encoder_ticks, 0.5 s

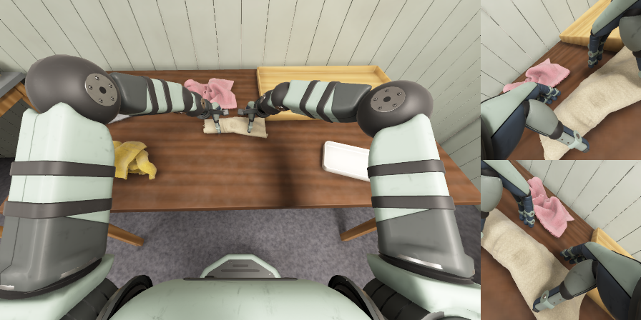R joints 115 9 45 74 27 -2 -16, 656 -29 31, 2 25 -97, 99 9 4, 81, tips 13 -10 103, 18 87 105, 3 90 106, -10 90 102. L joints 125 2 17 82 5 -4 4, 652 82 31, 3 -24 -97, -100 1 -4, 81, tips 13 11 103, 18 -90 104, 3 -90 105, -10 -90 102. Torso joints 601. Base. Head 0 55. Camera 128 0 523, 57 0 -82, 0 -100 0
3351,2151,2556,2891,2353,2022,1870,81,13,-10,103,18,87,105,3,90,106,-10,90,102,3473,2068,2242,2981,2107,2007,2099,81,13,11,103,18,-90,104,3,-90,105,-10,-90,102,601,0,0,2048,2049,2675

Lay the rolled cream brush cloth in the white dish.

3334,2149,2549,2887,2341,2035,1868,81,13,-10,104,18,89,105,3,90,106,-10,90,102,3452,2065,2240,2974,2104,2022,2097,81,13,11,103,18,-89,104,3,-90,106,-10,-90,102,601,0,0,2048,2048,2675
